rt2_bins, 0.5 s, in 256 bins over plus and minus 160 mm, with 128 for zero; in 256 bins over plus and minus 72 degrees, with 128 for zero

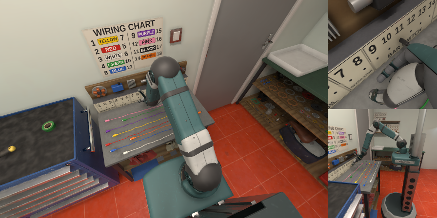R 668 112 81, 40 65 -64, 59 -72 -36, 8, tips 15 31 124, 15 64 126, 6 44 74. Base. Camera 10 150 828, 57 -19 -80, -32 -95 0

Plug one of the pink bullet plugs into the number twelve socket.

0 108 231 118 89 130 192 233 128 128 128 128 128 128 128 128 128 128 128 128
